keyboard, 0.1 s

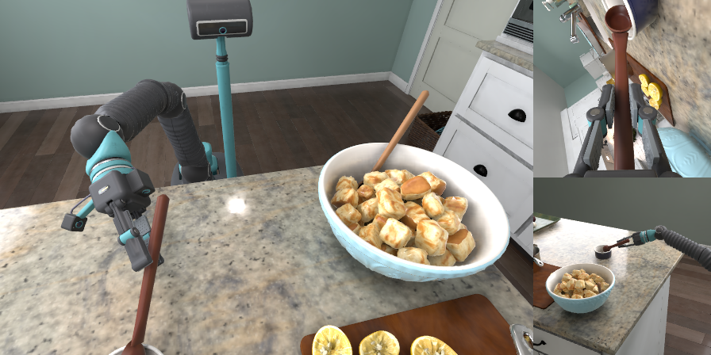R -164 361 230, 51 33 -79, 24 84 50, 16. Camera 1401, 1 67 75, 100 -2 0

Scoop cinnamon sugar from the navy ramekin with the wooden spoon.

> w2 x16
